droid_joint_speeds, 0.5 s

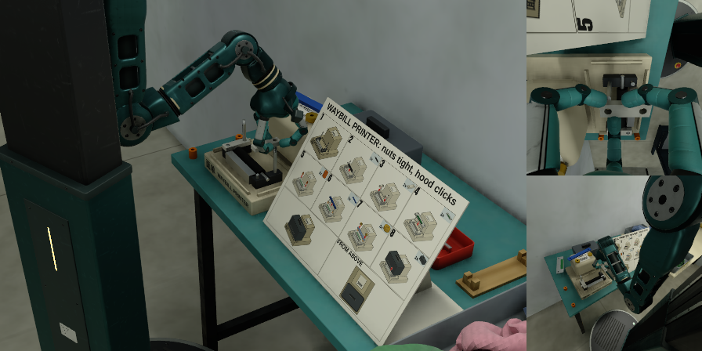R joints 25 -11 130 -18 -82 -155, 314 -150 133, 0 0 -100, -58 81 0, 24, tips 0 -19 134, 17 10 134, -20 12 135. Torso joints 758. Base. Camera -841 -956 994, 68 49 -55, 59 -81 0

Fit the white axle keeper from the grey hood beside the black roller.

[-0.03, -0.02, -0.04, -0.05, 0.06, 0.03, 0.94, 0.000, 0.000, 0.000, 0.000, 0.000, 0.000, 0.000, 0.000, 0.000, 0.000, 0.000, 0.000, 0.000]
